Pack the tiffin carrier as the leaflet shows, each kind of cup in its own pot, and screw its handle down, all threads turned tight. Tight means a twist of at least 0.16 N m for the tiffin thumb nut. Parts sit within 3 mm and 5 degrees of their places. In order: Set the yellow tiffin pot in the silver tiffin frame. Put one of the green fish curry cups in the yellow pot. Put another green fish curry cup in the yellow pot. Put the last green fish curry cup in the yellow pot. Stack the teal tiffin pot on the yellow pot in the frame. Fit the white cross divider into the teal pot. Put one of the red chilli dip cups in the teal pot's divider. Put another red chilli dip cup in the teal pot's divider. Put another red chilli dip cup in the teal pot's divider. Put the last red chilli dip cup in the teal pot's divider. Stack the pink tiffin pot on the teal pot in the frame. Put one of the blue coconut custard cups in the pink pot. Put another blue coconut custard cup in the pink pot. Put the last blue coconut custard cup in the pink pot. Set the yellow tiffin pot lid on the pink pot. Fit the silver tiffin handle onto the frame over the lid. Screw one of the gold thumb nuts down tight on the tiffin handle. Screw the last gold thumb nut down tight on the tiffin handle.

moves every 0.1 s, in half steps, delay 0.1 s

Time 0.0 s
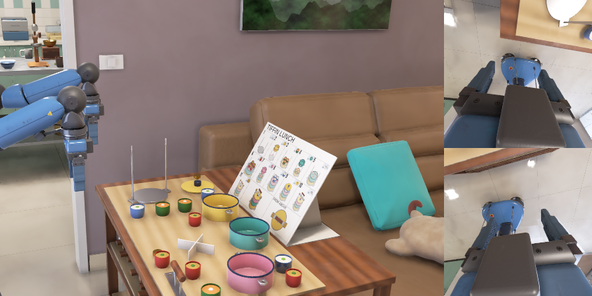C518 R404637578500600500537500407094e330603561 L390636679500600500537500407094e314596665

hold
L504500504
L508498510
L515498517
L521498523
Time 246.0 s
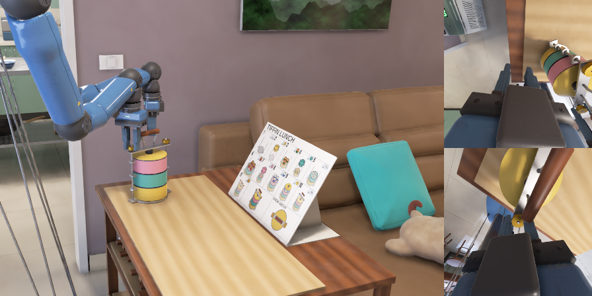C518 R429637656500600500589500454026e402595583 L439639710499600500522500402032e374596666

R498500500500602500500
R498500500500602500500
R498500500500600500500
R498500500500594500510
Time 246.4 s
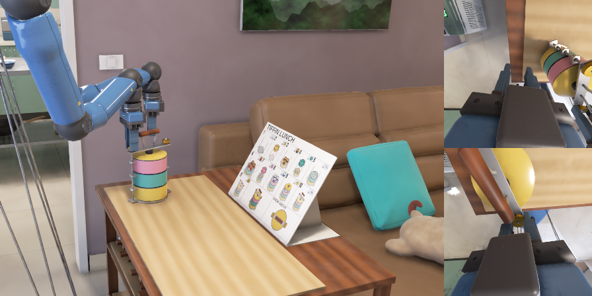C518 R429637656500600500531500405026e402595583 L439639710499600500522500402032e374596666

R498498500500558500507
R498498500500512500500
R498498500500460500500
R498498500500418500500
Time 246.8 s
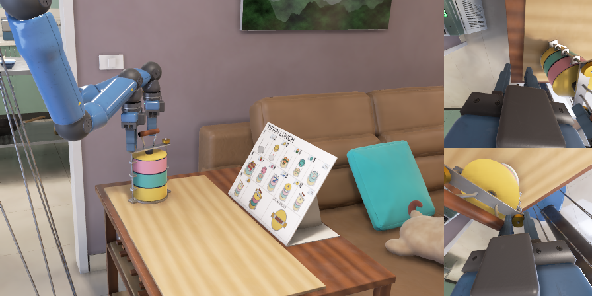C518 R429637656500600500503500400030e402595583 L439639710499600500522500402032e374596666

R500500500500400500500
R500500500500398500500
R500500500500400500500
R500500500500400500500
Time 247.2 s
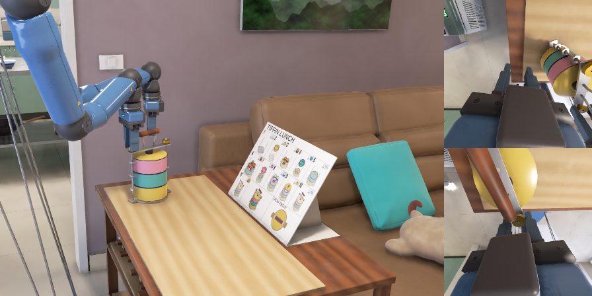C518 R429636656500600500576500435033e402595583 L439639710499600500522500402032e374596666

R500500500500400500500
R500500500500406500486
R500498498500442500500
R500498498500486500500
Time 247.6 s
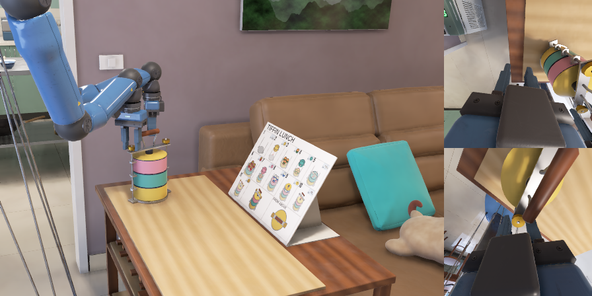C518 R429637656500600500599500489032e402595583 L439639710499600500522500402032e374596666

R500500500500540500500
R500500500500582500500
R500500500500598500500
R500500500500600500504
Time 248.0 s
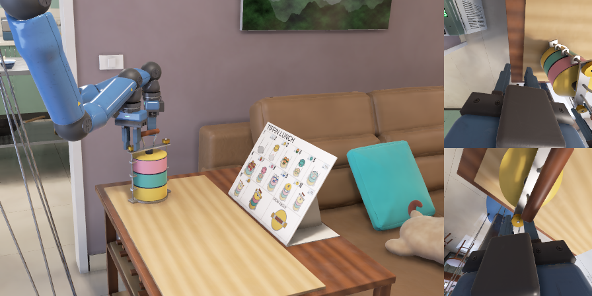C518 R429637656500600500589500454026e402595583 L439639710499600500522500402032e374596666

R500500500500602500500
R500500500500602500500
R500500500500602500500
R500500500500594500510
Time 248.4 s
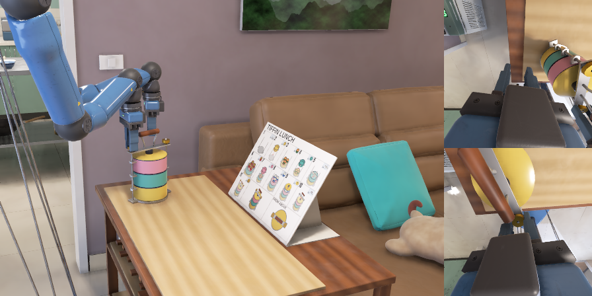C518 R429637656500600500531500405026e402595583 L439639710499600500522500402032e374596666

R500500500500558500507
R500498500500512500500
R498498500500460500500
R498500500500418500500
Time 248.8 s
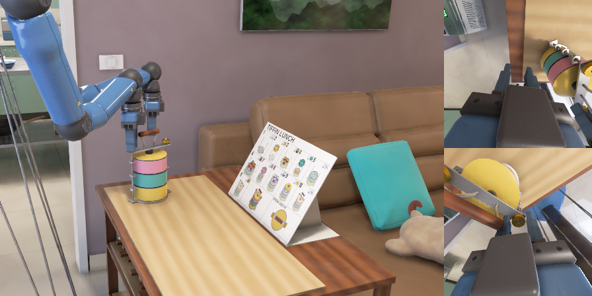C518 R429636656500600500503500400036e402595583 L439639711499600500522500402032e374596666

R500500500500400500500
R500500500500400500500
R500500500500400500500
R500500500500398500500
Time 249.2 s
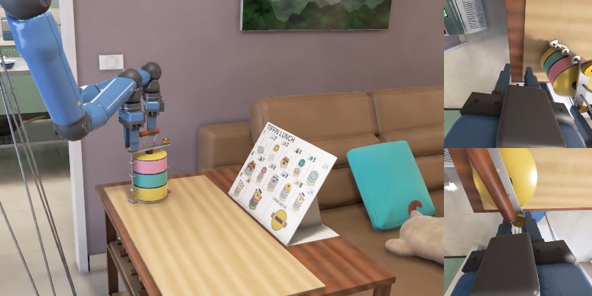C518 R429637656500600500569500428033e402595583 L439639710499600500522500402032e374596666

R500498500500398500500
R500498498500406500486
R500500498500444500500
R500500500500488500500
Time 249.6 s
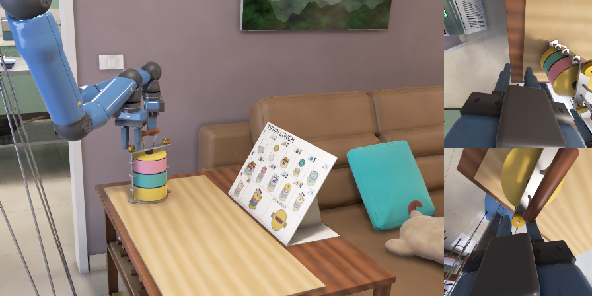C518 R429636656500600500599500490033e402595583 L439639710499600500522500402032e374596666

R500500500500540500500
R498500500500580500500
R500500500500598500500
R500500500500602500500
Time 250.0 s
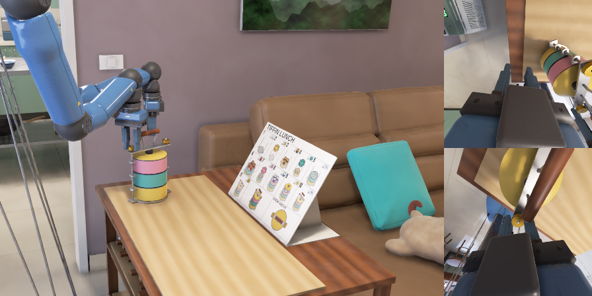C518 R429637656500600500589500454027e402595583 L439639710499600500522500402032e374596666

R500500500500602500500
R498500500500602500500
R498500500500602500500
R498500500500594500510
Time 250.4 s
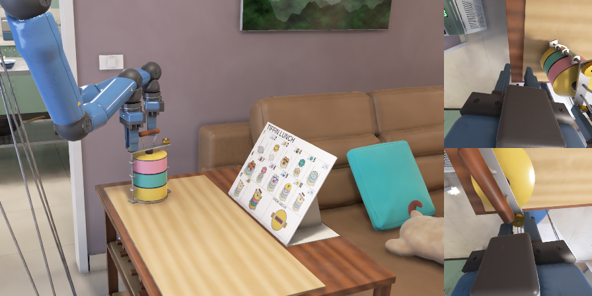C518 R429637656500600500531500405027e402595583 L439639710499600500522500402032e374596666

R498498500500558500505
R498498500500512500500
R498498500500460500500
R498498500500418500500
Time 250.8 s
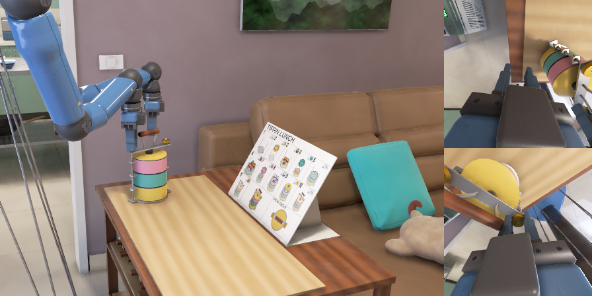C518 R429637656500600500510500400027e402595583 L439639710499600500522500402032e374596666

R498498500500400500500
R498500500500398500500
R500500500500400500500
R500500500498400500500
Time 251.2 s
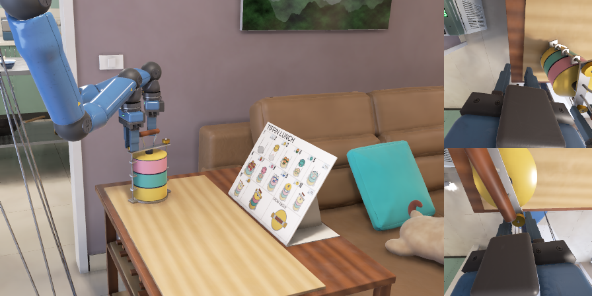C518 R429637656500600500569500428032e402595583 L439639710499600500522500402032e374596666

R500498500498398500500
R500500500500404500500
R500500500500442500500
R500500498500480500500
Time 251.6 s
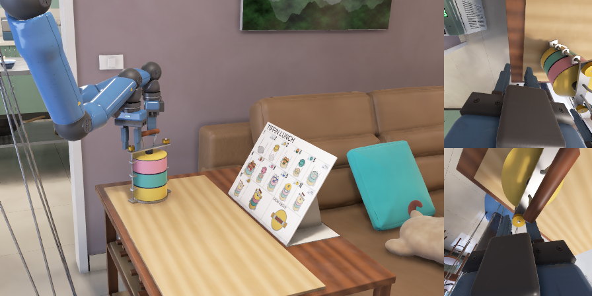C518 R429637656500600500599500490032e402595583 L439639711499600500522500402032e374596666

hold
hold
R500498500500502500487
R500498500500508500500
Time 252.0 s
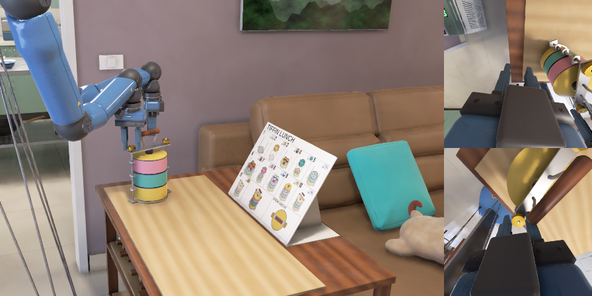C518 R429637656500600500600500493032e402595583 L439639710499600500522500402032e374596666

R500498500500542500500
R500500500500580500500
R500500500502598500500
R500500500502602500500
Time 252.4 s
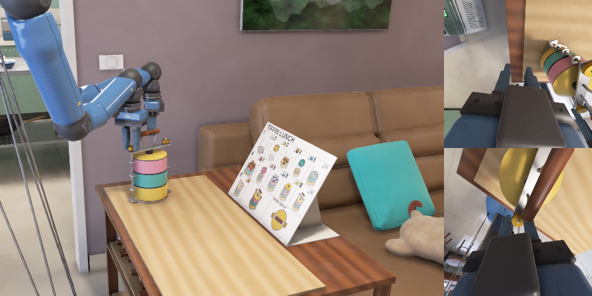C518 R429636656500600500584500446026e402595583 L439639710499600500522500402032e374596666

R500500500500602500500
R500500500500602500500
R500500500500602500500
R500500500500594500510
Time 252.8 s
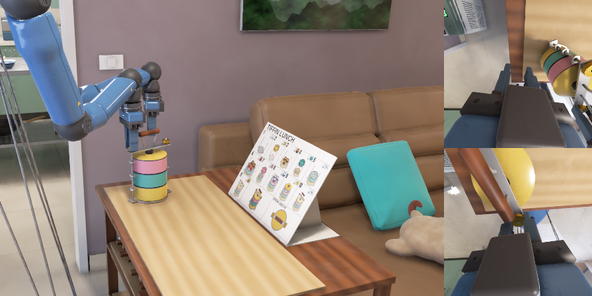C518 R429636656500600500532500405026e402595583 L439639710499600500522500402032e374596666

R500500500500558500507
R500498500500512500500
R500498500500460500500
R500500500500418500500
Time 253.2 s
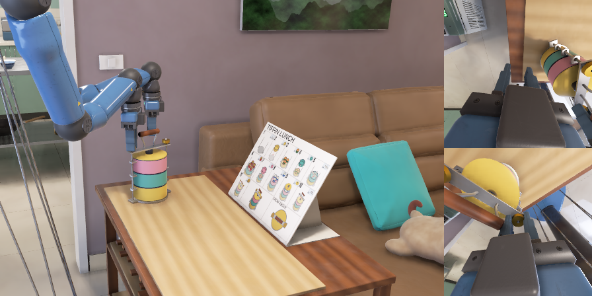C518 R429636656500600500503500400033e402595583 L439639710499600500522500402032e374596666

R500500500500402500500
R500500498500398500500
R500498498500398500500
R498500500500400500500
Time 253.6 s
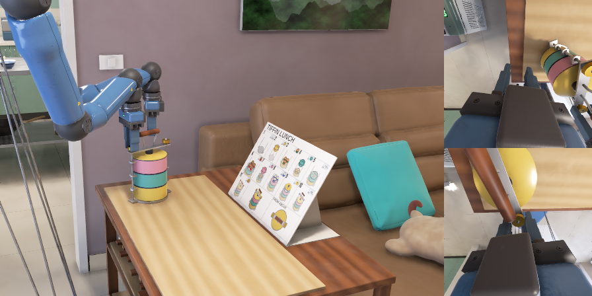C518 R429636656500600500570500428033e402595583 L439639710499600500522500402032e374596666

R498500500500400500500
R500500500500406500486
R500498500500442500500
R500498500500488500500
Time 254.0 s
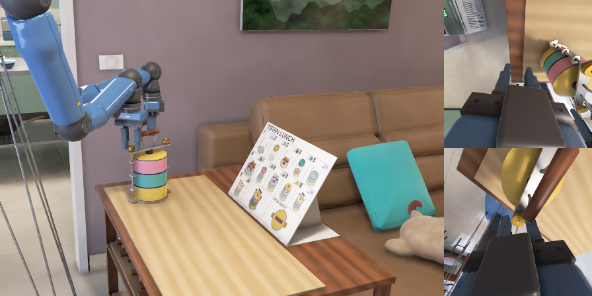C518 R429636656500600500600500492033e402595583 L439639710499600500522500402032e374596666

R500500500500540500500
R500500500500580500500
R500500500500598500500
R500500500500602500500
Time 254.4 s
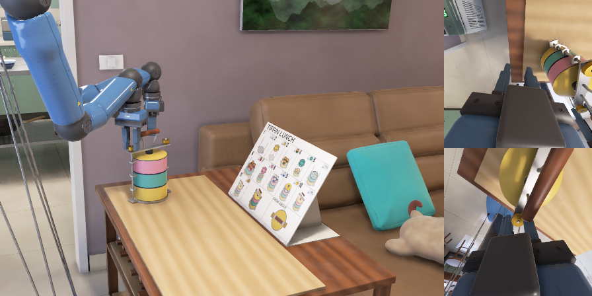C518 R429636656500600500584500446026e402595583 L439639710499600500522500402032e374596666

R500500500500602500504
R500500500500600500500
R500500500500600500500
R500500500500594500510
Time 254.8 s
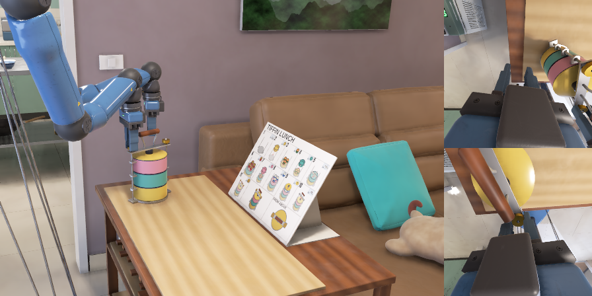C518 R429636656500600500523500403026e402595583 L439639710499600500522500402032e374596666

R500500500500558500507
R500500500500512500500
R500498500500460500500
R500498500500420500500
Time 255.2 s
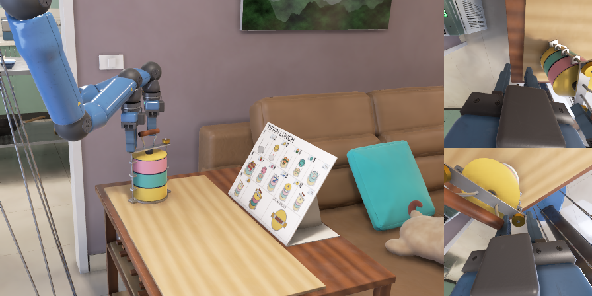C518 R429636656500600500511500401033e402595583 L439639710499600500522500402032e374596666

R500500498500402500500
R500500498500398500500
R500500500500398500500
R500500500500398500500
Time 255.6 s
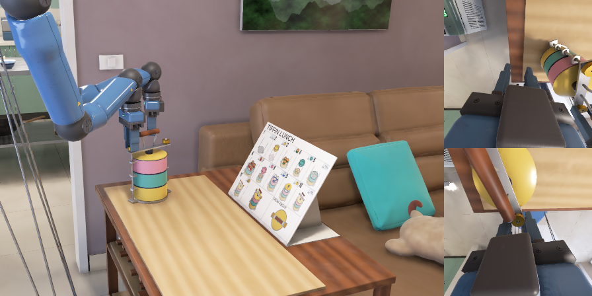C518 R429636656500600500569500428033e402595583 L439639710499600500522500402032e374596666

R498500500500400500500
R498498500500408500486
R500498500500442500500
R500500500500486500500
